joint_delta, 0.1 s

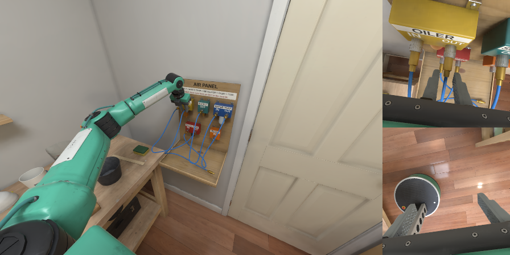R joints 6 137 -17 129 126 -58 18, 370 -443 306, 0 0 -100, 0 -100 0, 110. L joints 89 46 -70 70 73 -84 23, 791 400 339, 44 -1 -90, 1 -100 1, 24. Torso joints 715. Base. Head 26 32. Camera 136 39 669, 77 37 -53, 43 -90 0

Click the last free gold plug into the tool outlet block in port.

L500504501507500498503500 B500500500
